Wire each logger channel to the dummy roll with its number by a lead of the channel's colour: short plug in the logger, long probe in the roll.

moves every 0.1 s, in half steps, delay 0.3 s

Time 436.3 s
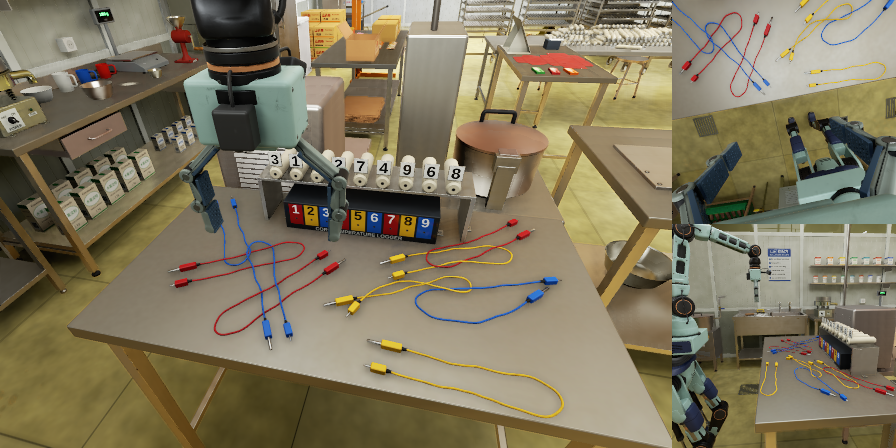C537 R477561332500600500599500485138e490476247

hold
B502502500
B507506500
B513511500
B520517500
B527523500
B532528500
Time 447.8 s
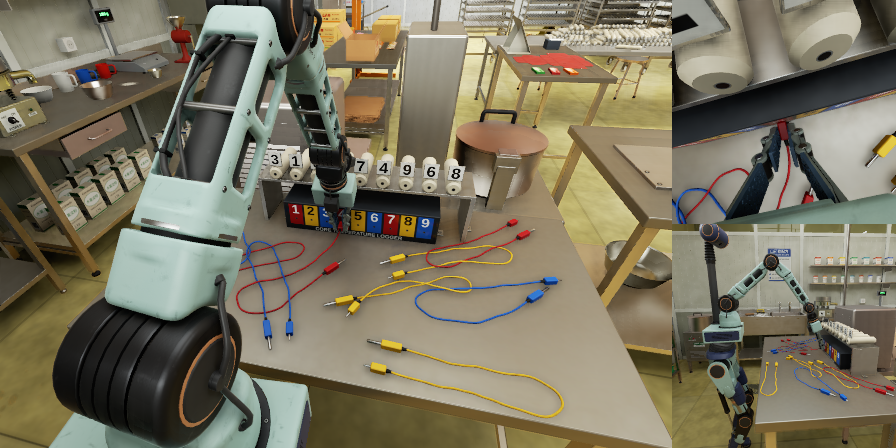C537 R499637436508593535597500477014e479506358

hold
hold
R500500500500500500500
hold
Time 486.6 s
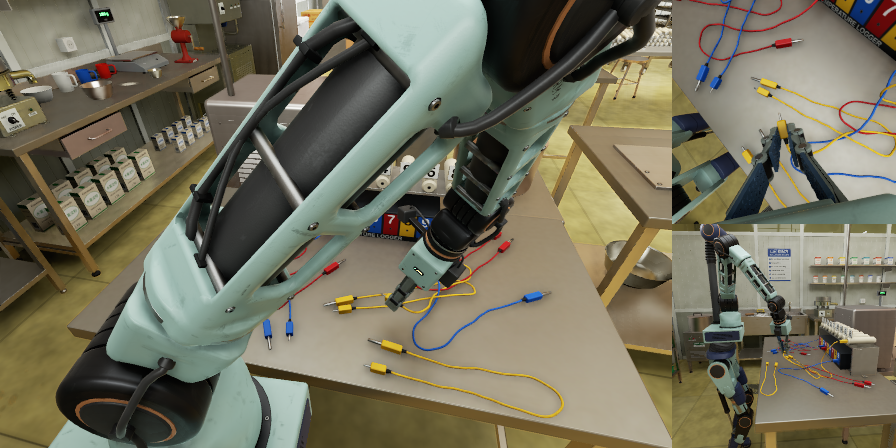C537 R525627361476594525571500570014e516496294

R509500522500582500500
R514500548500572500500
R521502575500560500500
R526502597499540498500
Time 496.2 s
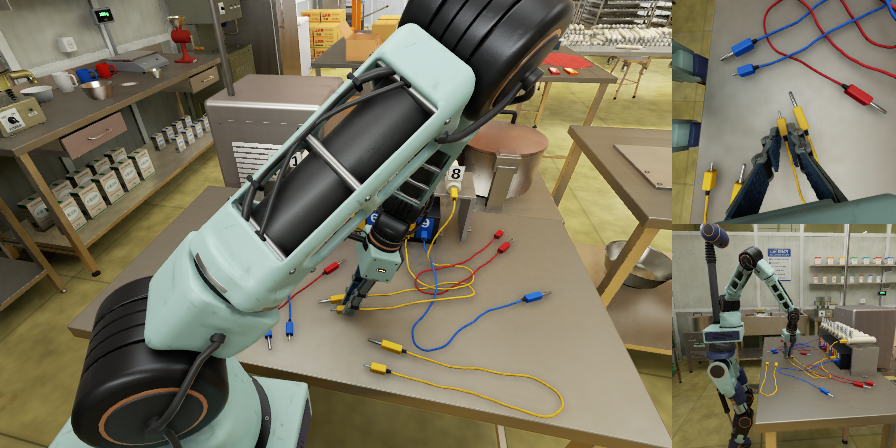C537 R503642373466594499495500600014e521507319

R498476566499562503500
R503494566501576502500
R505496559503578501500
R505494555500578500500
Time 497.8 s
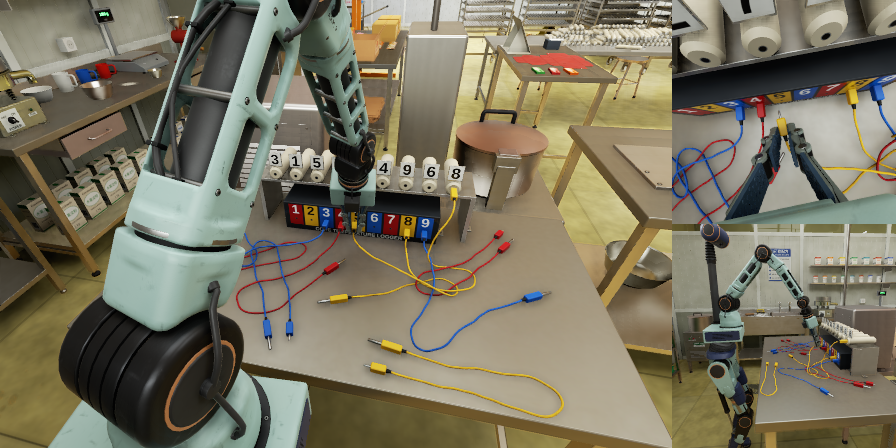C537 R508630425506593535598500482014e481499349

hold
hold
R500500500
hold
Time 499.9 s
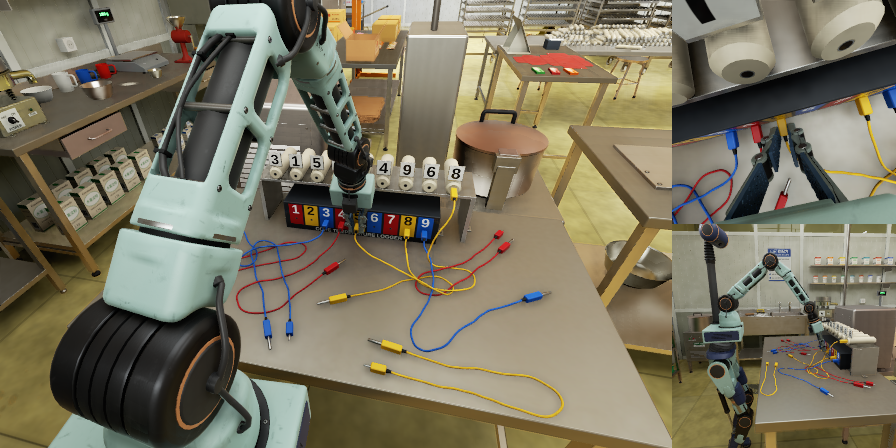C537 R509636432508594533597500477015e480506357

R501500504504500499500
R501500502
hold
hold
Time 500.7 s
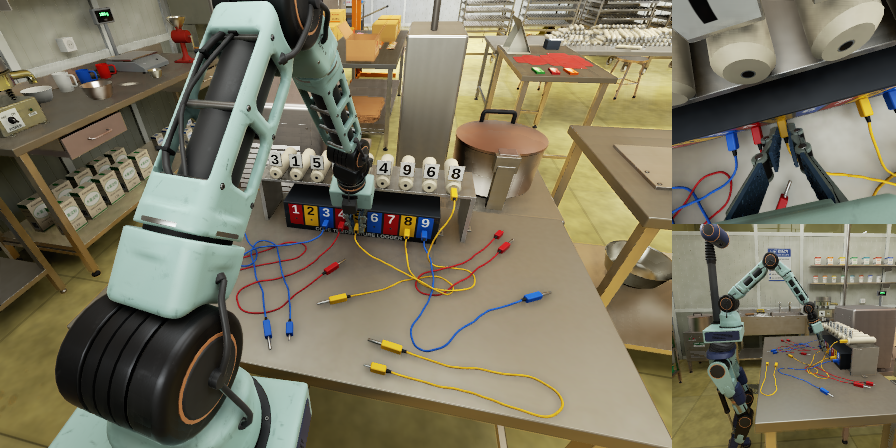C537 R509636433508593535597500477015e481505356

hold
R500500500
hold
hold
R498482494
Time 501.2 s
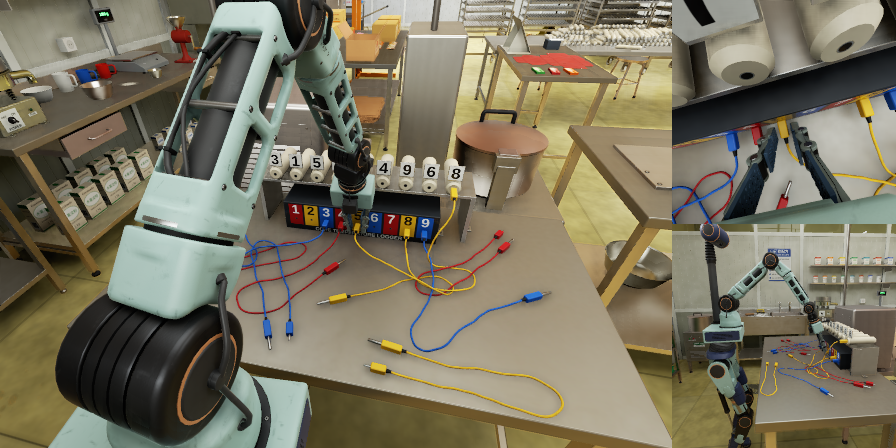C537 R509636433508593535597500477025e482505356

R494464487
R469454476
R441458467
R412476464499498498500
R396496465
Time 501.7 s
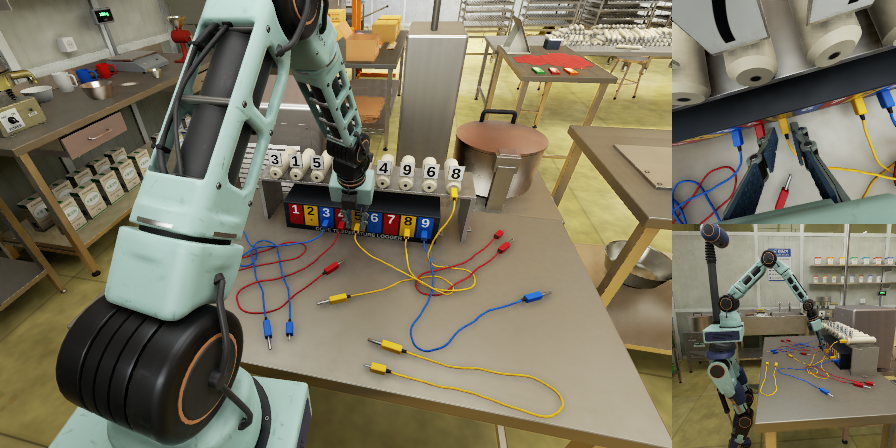C537 R507630430508593535597500477025e479500352

R388508465500488500500
R386508466498476501500
R388506465498458501500
R386506466498440501500
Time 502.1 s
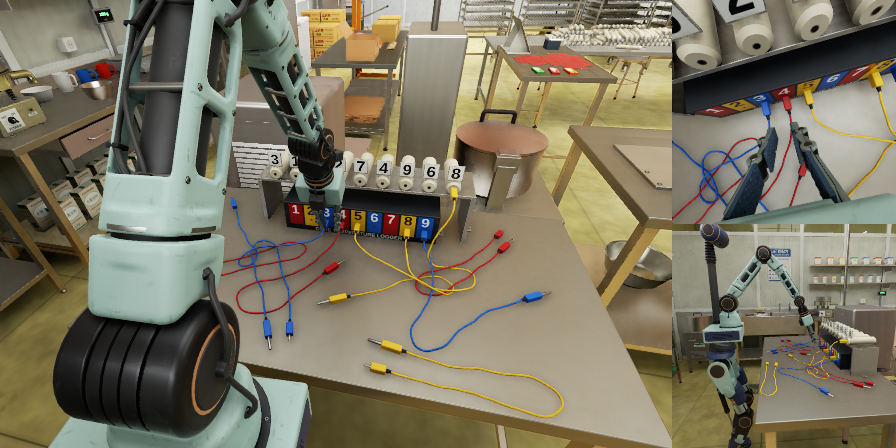C537 R485628423507593536598500481025e466493347

R394506467498428501500
R397506469499420503500
R398506471499418503500
R402504471499418503500
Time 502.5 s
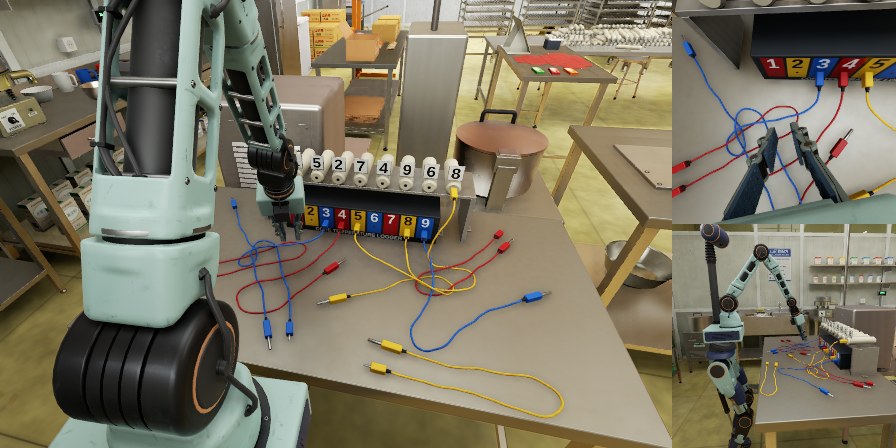C537 R461629415494593535598499521025e467491344

R402504471498418501500
R401506469498418501500e521526527
R404506471499422503500e513528532
R409504473501426502500e507530534
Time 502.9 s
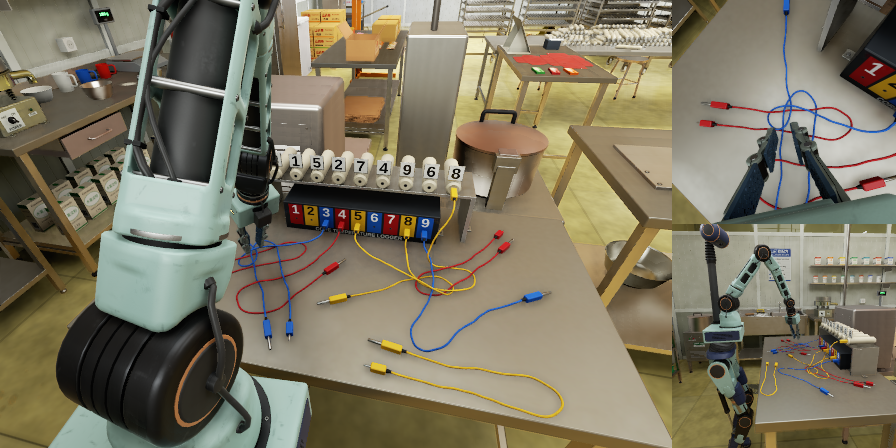C537 R440630409475594524568499574025e476494345

R413504472500428500500e499534536
R417506473500432500500e492534539
R422506473498436501500e483534539
R429504477498442501500
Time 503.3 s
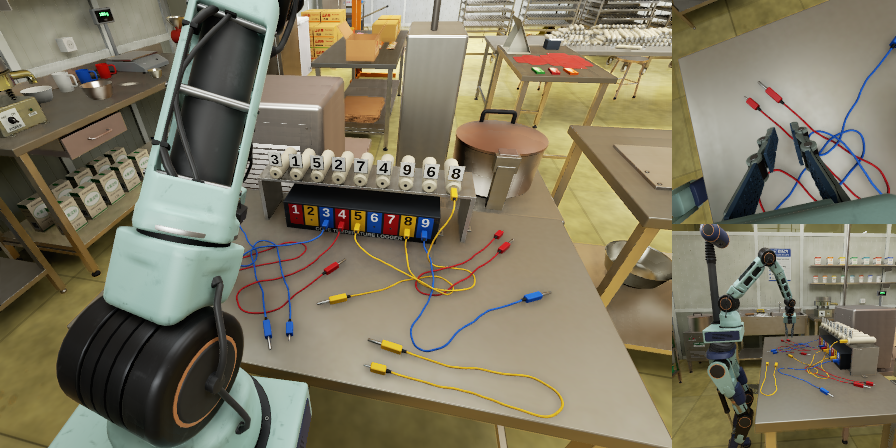C537 R420631403467594506517499599025e477500352

R448504483500458500500
R467502490501472502500
R485500494501486502500
hold
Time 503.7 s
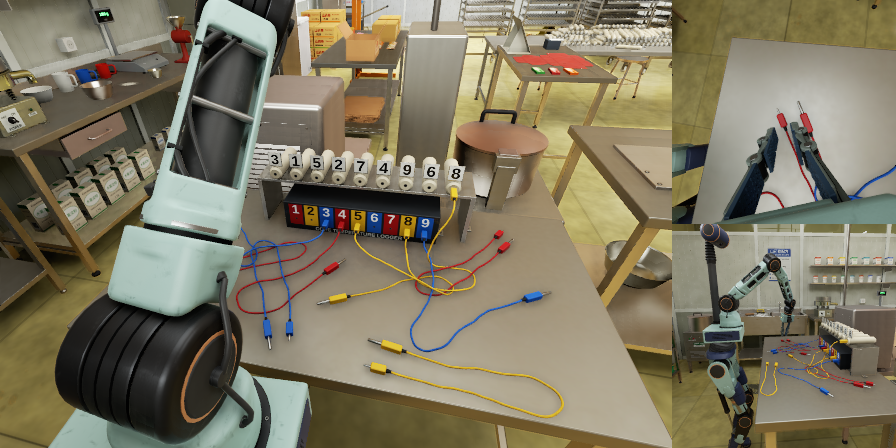C537 R406632399467594492478500598025e474505359

R500500500
hold
R500504500
R500518500500502500500
R503536501
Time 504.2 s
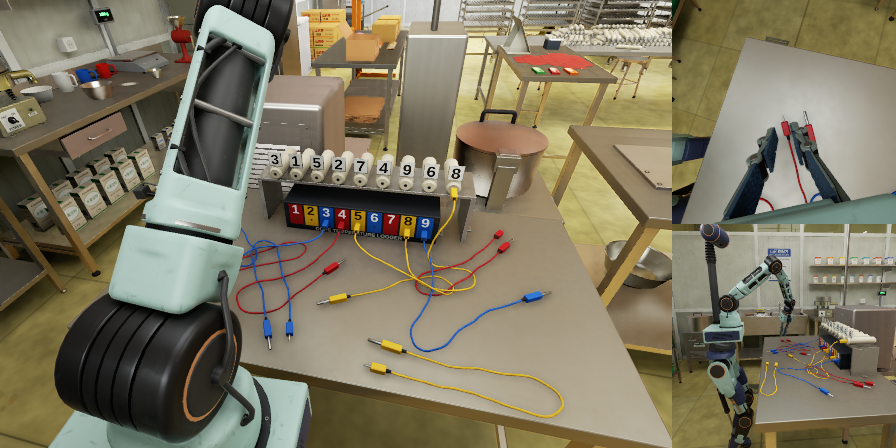C537 R403632398468594490469500595025e472508361

R503550501498502501500
R500554500
R500542500
R500526500
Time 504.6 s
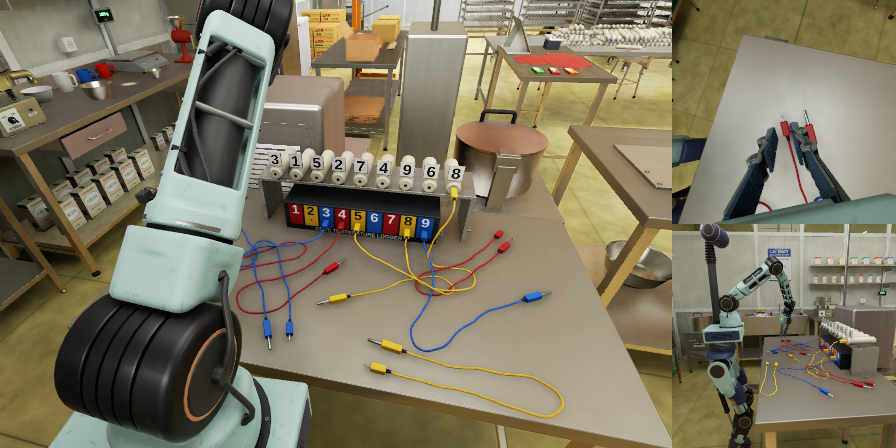C537 R403638398467594490470500595025e472512364

R502512499
hold
hold
R499504498500500500475
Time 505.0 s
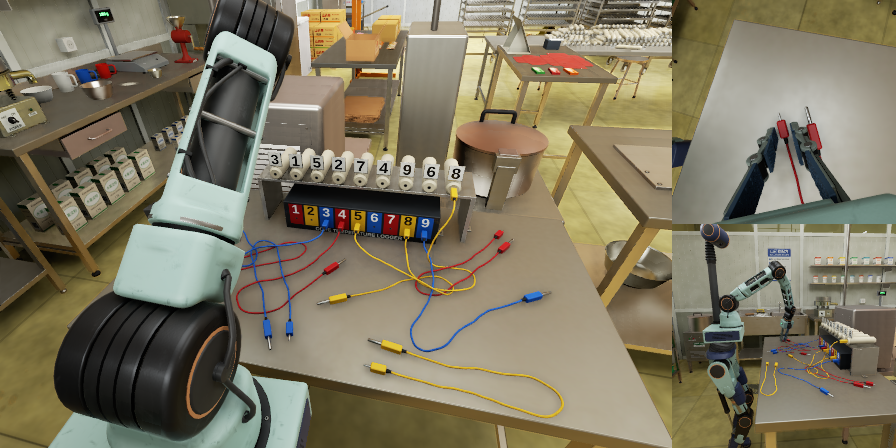C537 R403645398467594489470500596025e471516367

hold
hold
hold
hold
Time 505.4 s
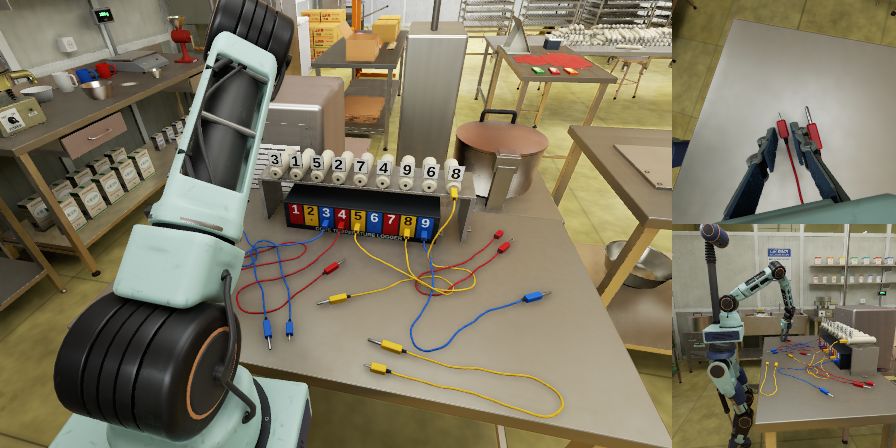C537 R403645398467594490470500596025e471515367

hold
R500484500
R501464496
R510440480
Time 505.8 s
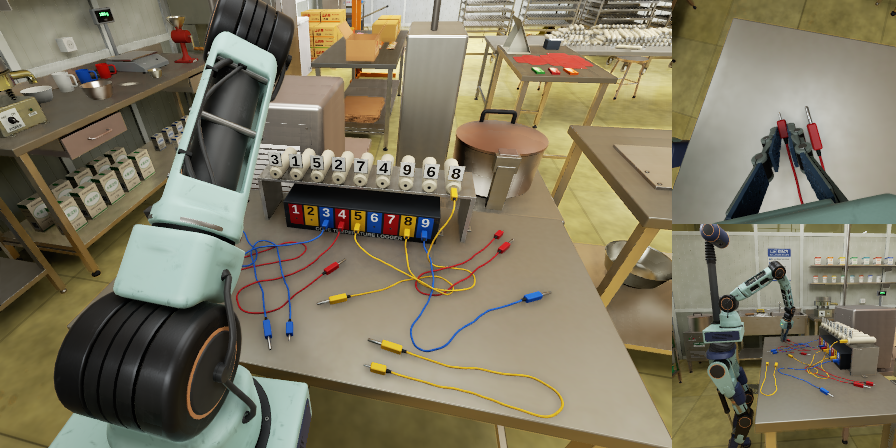C537 R403645398467594490470500596014e471515367

R522432459499502498500
R539446434498506501500
R551474418498514501500
R555490438498538501500
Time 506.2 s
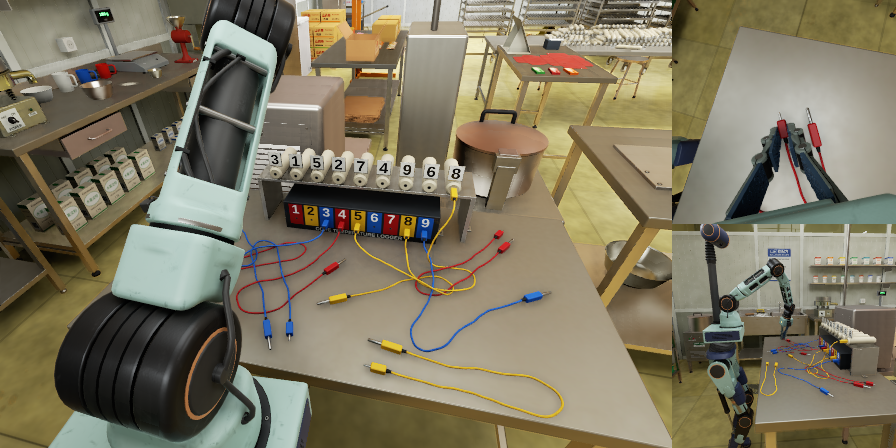C537 R405636395467594490471500596014e473506359

R551494469498564501500
R542496499498576501500
R537498517498578501500
R533498523499578498500
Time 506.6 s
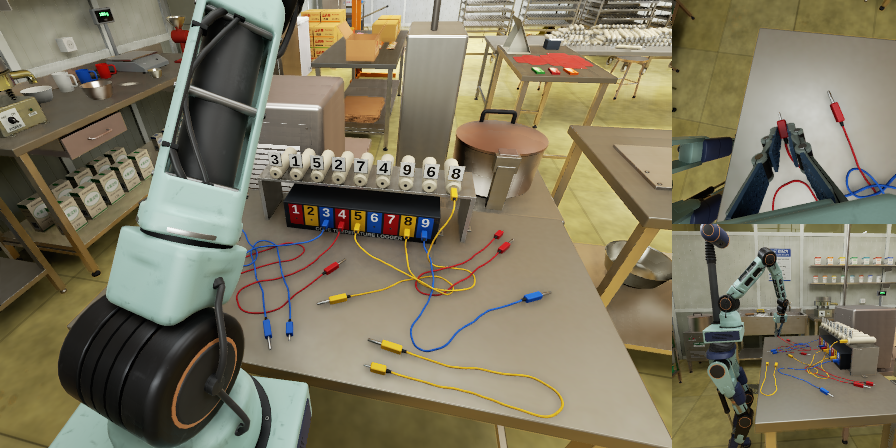C537 R415631381466594498492500600014e478495346

R531498524499578498500
R533498523501580497500
R535498522501580497500
R535498522502580499500
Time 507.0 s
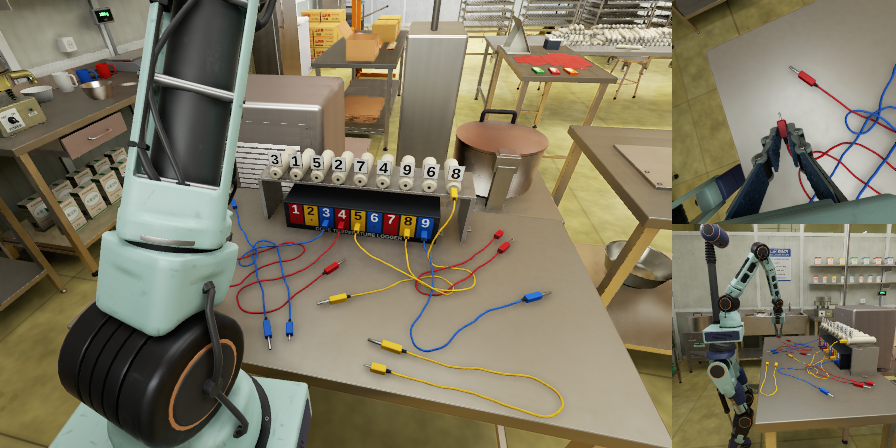C537 R423630384469594517549500587014e471488339

R534496520502576499500
R532498519501570497500
R527498517501562497500
R528498522501556497500
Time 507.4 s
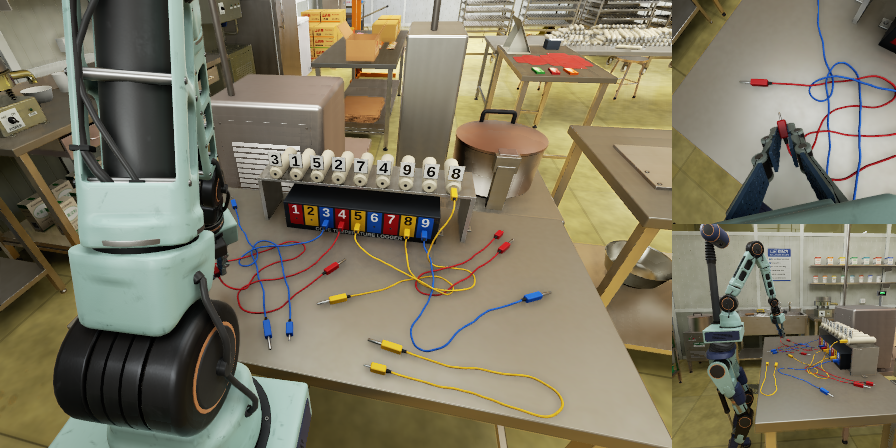C537 R430630389484593532589500545014e455484334

R544498544499558498500
R557498570501554497500
R560496588501536497500e438536529
R564496597501518497500e471536547
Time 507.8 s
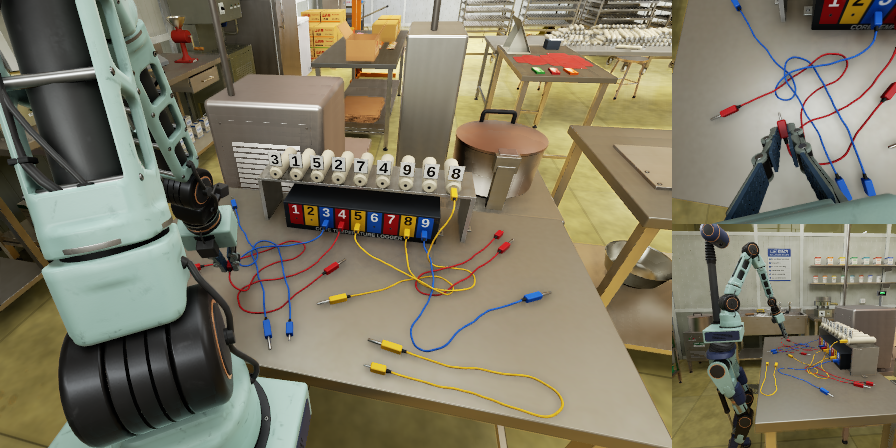C537 R435629392498593536600500505014e442484331

R562498600e502534556
R562498600502502499500
R560498598
R556502593
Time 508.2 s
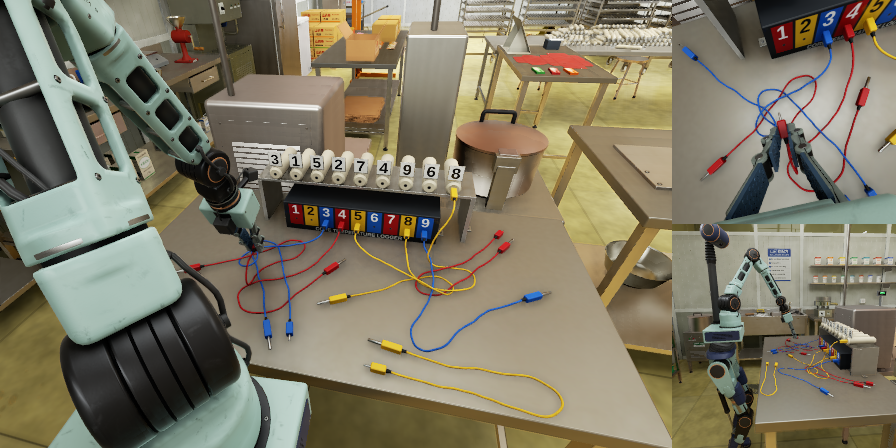C537 R448629409508594534597500477014e428491337

R543520574
R527538550
R513544525
R505538509
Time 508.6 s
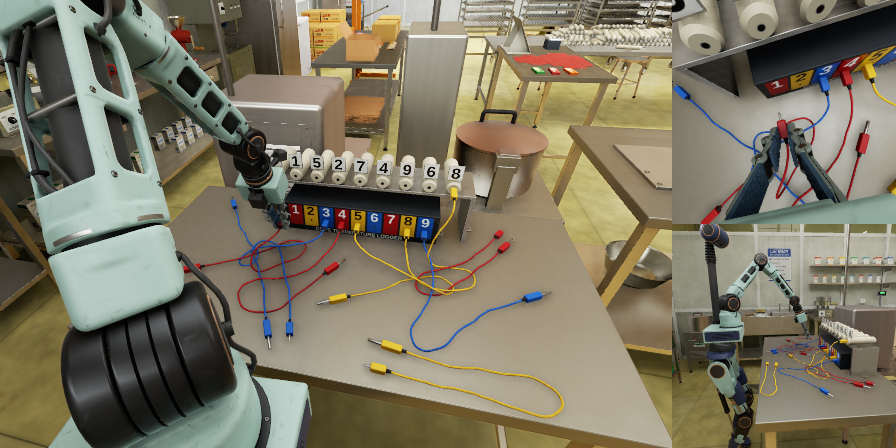C537 R461628431509593534597500476014e432500350

R500520500
hold
hold
hold
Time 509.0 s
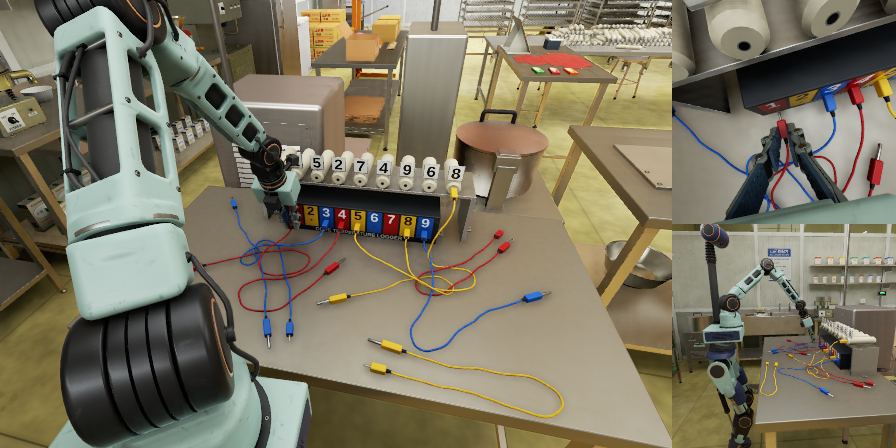C537 R465637438509593535597500476014e437507359

R497500505
R497500509498498501500
R499502511
R501502510
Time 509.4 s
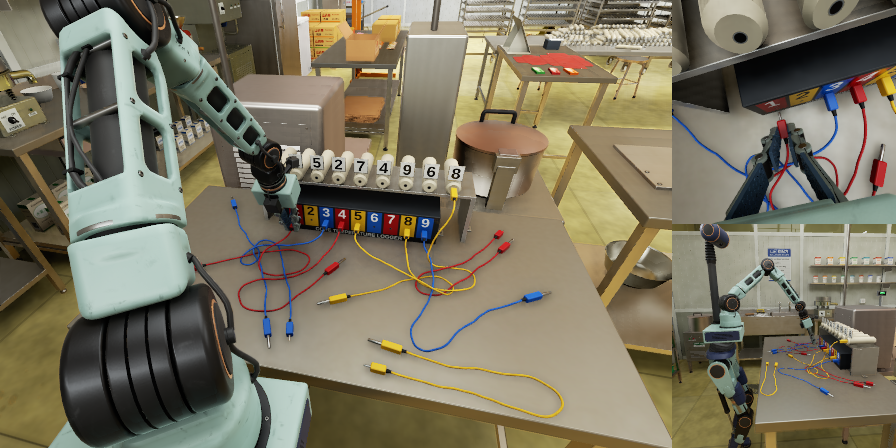C537 R465637438509593535597500476014e436507359

R502500514
R503498516
R504498520
R506498525
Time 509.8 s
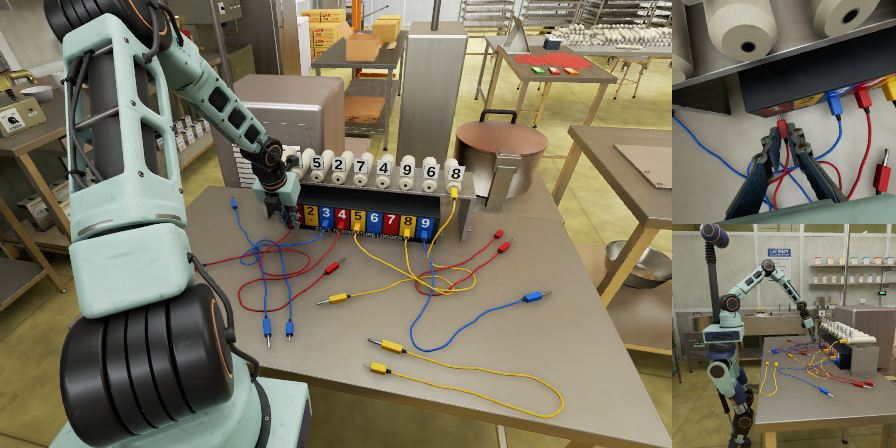C537 R464638440508593534597500477014e436508360

R507498527504498501500
R508498531508500499500
R506498532
R507496535508500497500
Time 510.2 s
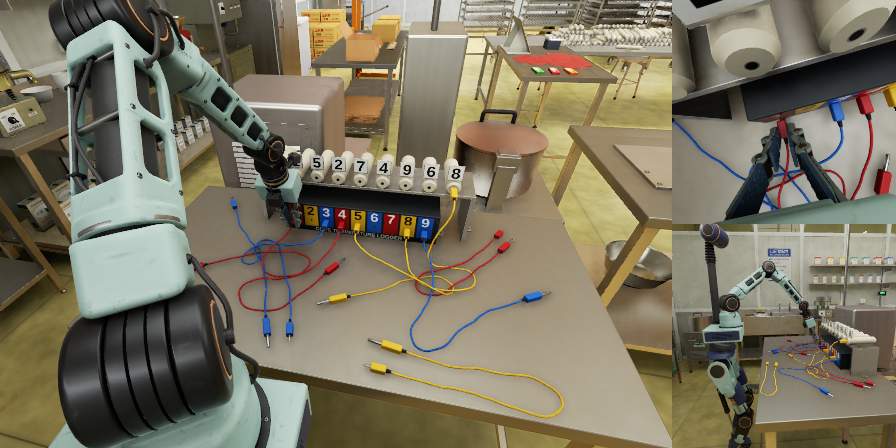C537 R465637443508594534597500477014e436511362

R508496537
hold
R507498529
R504498520508500497500
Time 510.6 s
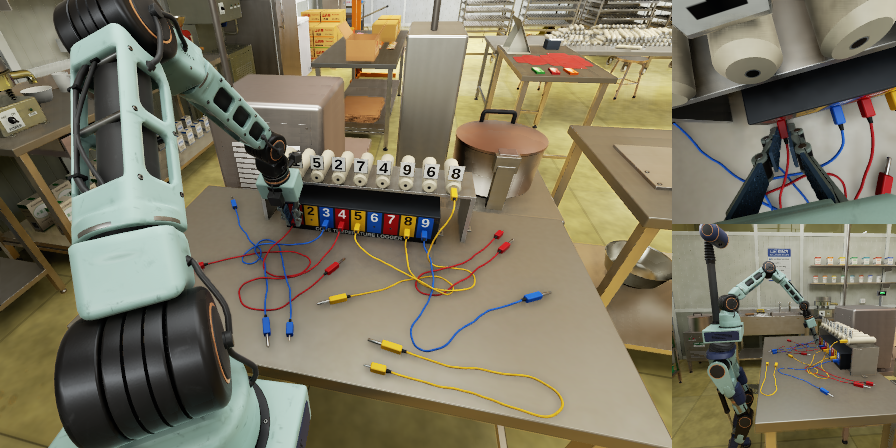C537 R466637444507594533597500477014e436512363

R502498512506500498500e495498497
R502498506
hold
R502498506
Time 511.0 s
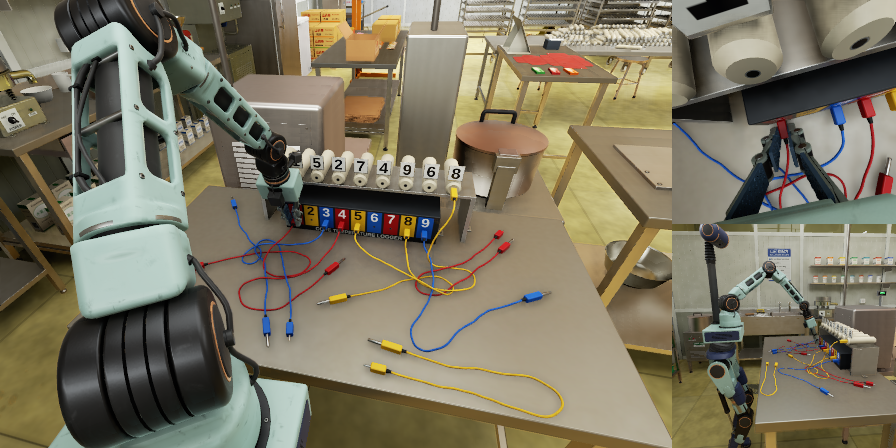C537 R465638444508594534597500477014e436511362

hold
hold
R500500500500500500500
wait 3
R501500502500500500511
